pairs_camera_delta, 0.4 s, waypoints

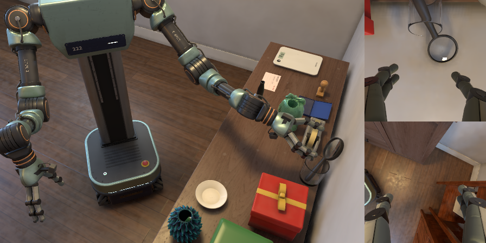R -412 240 965, 24 84 50, -11 53 -84, 126, tips 0 -75 146, 12 74 147, -12 74 147. L 428 63 997, 86 48 -16, 48 -67 57, 107, tips 0 62 146, 12 -62 147, -12 -62 147. Camera 964, 0 -68 -73

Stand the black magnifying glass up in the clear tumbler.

R: position x=+0 y=+0 z=+0 rotation rx=-0.1 ry=+0.0 rz=+0.0 | L: position x=-41 y=-56 z=-9 rotation rx=-0.5 ry=+0.0 rz=+0.0 grip=+1 index index_x=+0 index_y=+0 index_z=+1 middle middle_x=+0 middle_y=+0 middle_z=+0
